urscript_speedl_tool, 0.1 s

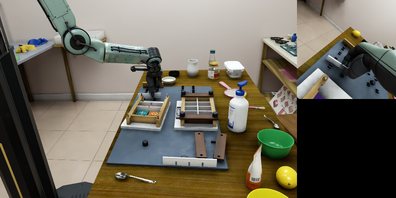R -13 531 1203, 0 100 0, 7 0 100, 14, tips 19 40 148, 31 72 150, 9 73 150, -13 48 80. Base. Camera 577, -3 43 90, 100 7 0

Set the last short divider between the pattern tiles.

speedl(in_tool([0.000, 0.000, 0.000, 0.00, 0.00, 0.00]), a=5)
rq_move(224)
set_thumb([0.000, 0.000, 0.000])
set_index([0.000, 0.000, 0.000])
set_middle([0.000, 0.000, 0.000])
set_ring([0.000, 0.000, 0.000])
set_base([0.000, 0.000, 0.00])
